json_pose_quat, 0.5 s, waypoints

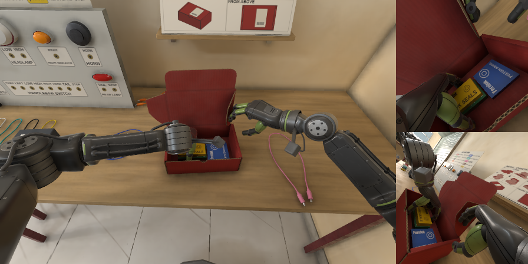R 502 -187 123, 38 41 -83, 57 60 56, 46, tips 15 15 124, 24 78 125, 6 76 125, -10 40 66, -21 39 59. L 494 -26 16, 2 0 -100, -98 18 -2, 88, tips 14 5 124, 24 -98 126, 6 -97 125, -10 -40 66, -21 -39 59. Base. Camera 96 -10 547, 67 -7 -73, -11 -99 0
{"right": {"position": [0.502, -0.187, 0.123], "rotation": [0.108, 0.352, 0.889, 0.273], "gripper": 0.046, "thumb": [0.015, 0.015, 0.124], "index": [0.024, 0.078, 0.125], "middle": [0.006, 0.076, 0.125], "ring": [-0.010, 0.040, 0.066], "little": [-0.021, 0.039, 0.059]}, "left": {"position": [0.494, -0.026, 0.016], "rotation": [0.007, -0.639, 0.769, -0.009], "gripper": 0.088, "thumb": [0.014, 0.005, 0.124], "index": [0.024, -0.098, 0.126], "middle": [0.006, -0.097, 0.125], "ring": [-0.010, -0.040, 0.066], "little": [-0.021, -0.039, 0.059]}, "base": [0.000, 0.000, 0.000]}

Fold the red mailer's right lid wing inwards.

{"right": {"position": [0.531, -0.136, 0.136], "rotation": [0.147, 0.449, 0.838, 0.272], "gripper": 0.049, "middle": [0.006, 0.079, 0.125], "ring": [-0.011, 0.040, 0.066], "little": [-0.022, 0.039, 0.059]}, "left": {"position": [0.491, -0.024, -0.002], "rotation": [0.000, -0.637, 0.771, -0.002], "gripper": 0.090, "thumb": [0.018, 0.003, 0.126], "middle": [0.009, -0.107, 0.126]}}
